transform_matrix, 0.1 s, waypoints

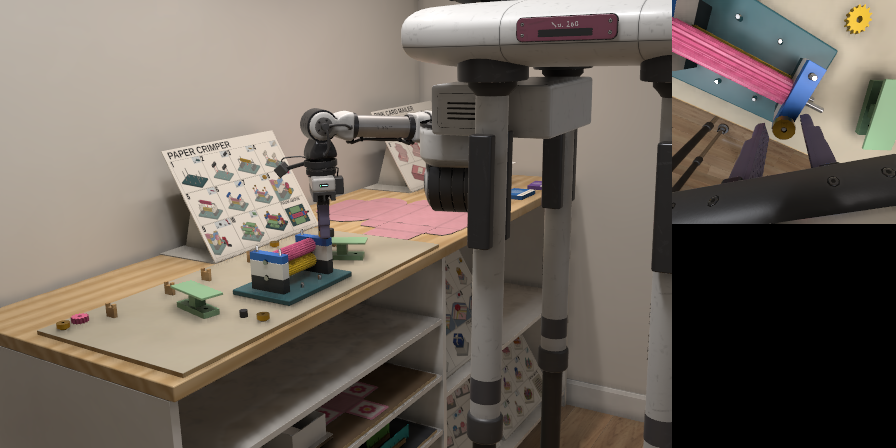R 592 -72 979, 0 0 -100, 65 -76 0, 37. Base. Camera -369 1233 1381, 56 -79 -23, -82 -57 -4
matrix: 0.759 0.651 -0.002 0.592 0.651 -0.759 -0.003 -0.072 -0.003 0.001 -1.000 0.979; gripper: 0.037
base: 0.000 0.000 0.000

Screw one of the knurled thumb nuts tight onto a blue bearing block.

matrix: 0.132 0.991 0.001 0.592 0.991 -0.132 -0.002 -0.072 -0.002 0.002 -1.000 0.979
